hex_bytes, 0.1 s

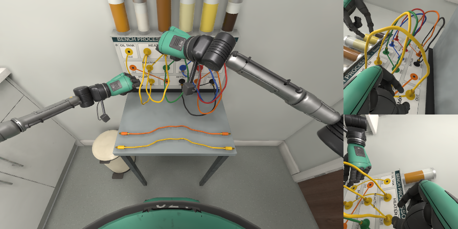R -15 277 464, -10 67 74, -89 -39 23, 10, tips 15 29 124, 15 65 125, 7 44 74, -10 40 66, -21 39 60. L -159 461 497, 34 65 68, -83 55 -11, 10, tips 15 -29 125, 15 -65 125, 6 -43 75, -10 -40 66, -22 -39 60. Base. Head 0 50. Camera 578, 0 80 59, 100 0 0

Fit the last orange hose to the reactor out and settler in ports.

7E76F27C38897D5859E4B80080080080080080080080080080080080080080080082C83A7A97807C47B4E4C800800800800800800800800800800800800800800800800800800800800
